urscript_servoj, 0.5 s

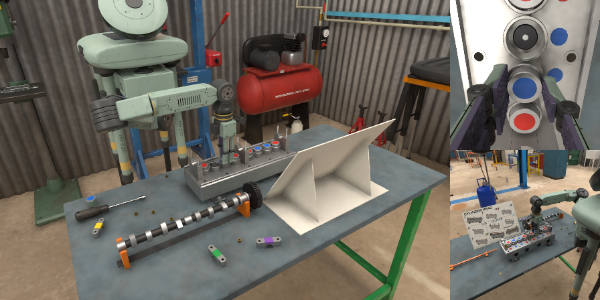R joints 45 111 -71 127 -62 92 -4, 542 145 117, 0 0 -100, -100 0 0, 33. Torso joints 600. Base. Camera 1382 -326 652, -77 43 -47, 50 86 -3
servoj([0.7820, 1.9363, -1.2452, 2.2139, -1.0851, 1.5991, -0.0768])
rq_move(184)
set_torso([0.600])
set_base([0.000, 0.000, 0.0000])

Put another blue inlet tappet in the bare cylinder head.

servoj([0.7822, 1.9348, -1.2477, 2.2167, -1.0884, 1.5967, -0.0755])
rq_move(152)
set_base([0.000, 0.000, 0.0001])
